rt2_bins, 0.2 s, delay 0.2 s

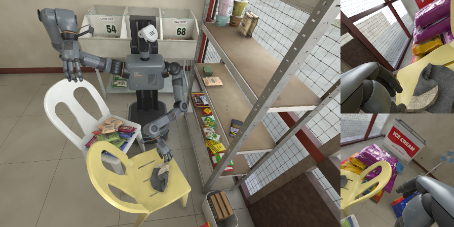R 449 -303 1071, 0 0 -100, 100 0 0, 96, tips 17 -13 122, 29 106 123, 6 107 125, -18 107 121. L 660 90 531, 16 9 -98, -77 -61 -19, 23, tips 17 -30 122, 25 -68 124, 6 -71 124, -15 -70 121. Camera 1162 8 1525, -67 13 -73, 13 99 6

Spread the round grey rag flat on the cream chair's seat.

0 128 128 128 128 128 128 0 128 128 128 128 128 128 128 128 128 128 128 128 133 116 120 128 120 150 207 128 126 128 128 130 128 128 130 128 128 130 128
